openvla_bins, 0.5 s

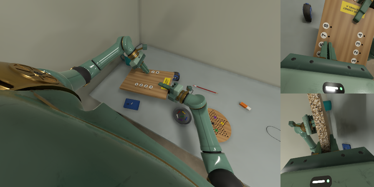R 121 -45 573, -71 -45 53, 21 59 78, 18. L 45 -146 638, 63 60 49, -38 79 -49, 3. Camera 598, 0 -53 -85

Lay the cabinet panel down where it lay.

128 128 128 128 128 128 0 126 121 118 138 122 130 0
